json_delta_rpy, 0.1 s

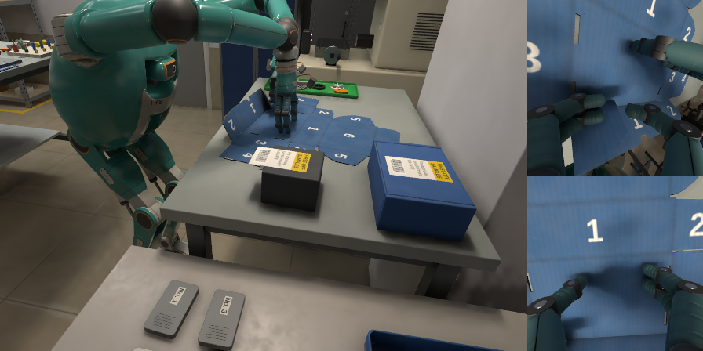R 591 -24 870, 14 -2 -99, -2 -100 2, 76, tips 0 -47 146, 12 46 147, -12 46 146. L 509 63 891, 3 -53 -85, 12 -84 52, 25, tips 0 22 129, 12 -20 131, -12 -21 131. Base. Camera 822 -882 1246, -28 79 -54, 93 35 3

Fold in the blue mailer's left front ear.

{"right": {"grip": 0.57}, "left": {"position": {"x": -3.0, "y": -3.7, "z": -1.4}, "rotation": {"roll": -1.5, "pitch": 1.3, "yaw": 0.9}, "grip": 0.19}}
